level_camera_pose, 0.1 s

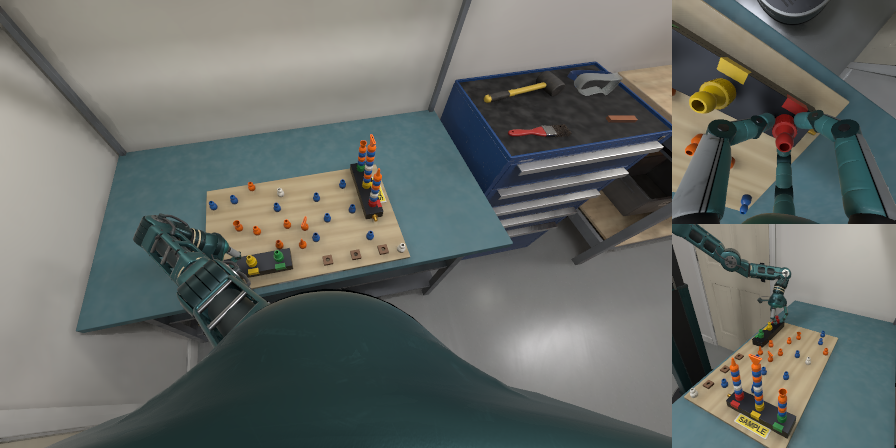R -329 778 323, 1 100 1, -97 1 -24, 25, tips 0 -21 152, 20 11 152, -16 9 152. Base. Camera 839, 0 86 51, 100 0 0
R418695331501600501403501476025t500500500i500500500m500500500 B500500500

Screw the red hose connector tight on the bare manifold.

R418695330500600500403500477026t500499500i501501500m499500499
